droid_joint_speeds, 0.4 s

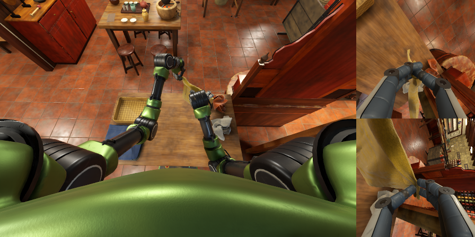R joints -23 -1 125 -17 -106 65, 522 -191 1186, 65 -59 -48, 20 -47 86, 1, tips 0 -7 143, 12 11 148, -12 12 148. L joints -17 28 90 24 -69 153, 682 -18 1190, 19 -17 -97, 68 -69 25, 0, tips 0 -1 143, 12 5 143, -12 -6 147. Torso joints 828. Base. Head 0 66. Camera 95 -1 1811, 41 0 -91, 0 -100 0

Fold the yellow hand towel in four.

[0.00, -0.01, 0.01, 0.00, 0.01, 0.01, 1.00, 0.000, 0.000, 0.000, 0.000, 0.000, 0.000, 0.000, 0.000, 0.000, 0.00, 0.00, 0.00, 0.00, 0.00, 0.00, 1.00, 0.000, 0.000, 0.000, 0.000, 0.000, 0.000, 0.000, 0.000, 0.000, 0.000, 0.000, 0.000, 0.000, 0.00, 0.00]
